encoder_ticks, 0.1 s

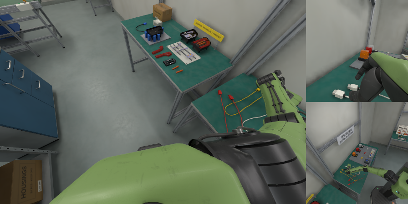R joints 9 63 54 -91 132, 257 -809 73, -4 -58 -82, -85 -41 33, 18, tips 15 24 124, 15 70 125, 7 43 74, -10 40 66. Torso joints 660. Base. Camera 115 -13 588, 48 -9 -87, -18 -98 0
2151,2763,2657,1013,3549,18,15,24,124,15,70,125,7,43,74,-10,40,66,660,0,0,2048

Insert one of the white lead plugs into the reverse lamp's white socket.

2116,2752,2674,1027,3682,18,15,24,124,15,70,125,6,43,73,-10,40,66,660,0,0,2048
